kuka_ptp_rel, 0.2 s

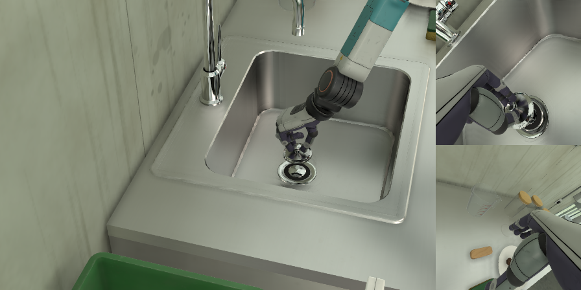R joints 112 14 -92 83 -106 81 -110, 598 47 1192, 0 0 -100, 100 0 0, 93, tips 15 -10 122, 21 103 119, 4 105 123, -13 105 119, -28 101 98. L joints 103 -1 145 105 153 34 66, 460 431 819, -6 -4 -100, -80 -59 7, 14, tips 15 -31 122, 23 -60 122, 6 -60 123, -8 -29 64, -18 -31 57. Torso joints 441. Camera -581 1138 1900, 68 -33 -65, -46 -89 -3

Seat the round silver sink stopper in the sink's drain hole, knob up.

R: PTP_REL {A1 0.01, A2 0.08, A3 0.00, A4 0.08, A5 0.00, A6 0.01, A7 0.03}
L: PTP_REL {A1 -0.99, A2 -0.10, A3 0.02, A4 -0.58, A5 0.59, A6 0.22, A7 0.04}
L: GRIP(0.4)
